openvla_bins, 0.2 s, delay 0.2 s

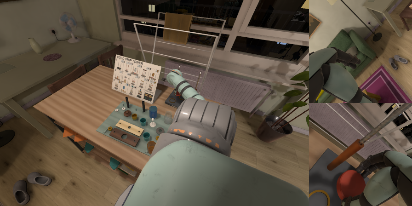R 170 -82 905, 0 70 72, 67 -53 52, 48, tips 13 8 105, 20 68 105, 5 68 105. L -562 226 16, -1 69 72, 89 33 -31, 81, tips 13 10 103, 18 -89 104, 3 -90 105. Base. Head -63 46. Camera 698, 0 -69 -72

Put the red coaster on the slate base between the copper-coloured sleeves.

139 135 143 128 128 128 105 128 128 128 128 128 128 128 128 128 128 128 128 128 128 128 255 128 128 128 128 128 128 128 128 128 128 128 128 128 128
